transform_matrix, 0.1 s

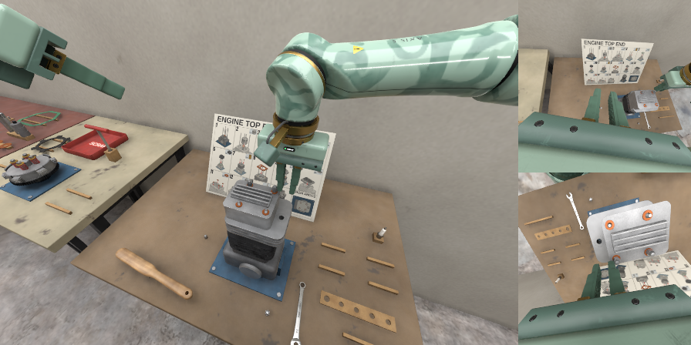R 461 -57 285, 1 0 -100, 34 94 0, 14. L 496 232 466, 58 -41 -71, -57 -82 0, 15. Base. Head 0 41. Camera 183 -2 567, 75 0 -66, 0 -100 0
right matrix: -0.939 0.344 0.008 0.461 0.344 0.939 -0.004 -0.057 -0.009 -0.001 -1.000 0.285; gripper: 0.014
left matrix: 0.580 -0.574 0.577 0.496 -0.406 -0.819 -0.407 0.232 0.706 0.002 -0.708 0.466; gripper: 0.015
base: 0.000 0.000 0.000
head: 0.001 0.722

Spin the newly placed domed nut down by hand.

right matrix: -0.941 0.338 0.004 0.462 0.338 0.941 0.000 -0.060 -0.004 0.001 -1.000 0.286; gripper: 0.015
left matrix: 0.579 -0.574 0.579 0.494 -0.405 -0.819 -0.408 0.234 0.708 0.002 -0.706 0.467
base: 0.000 0.000 0.001
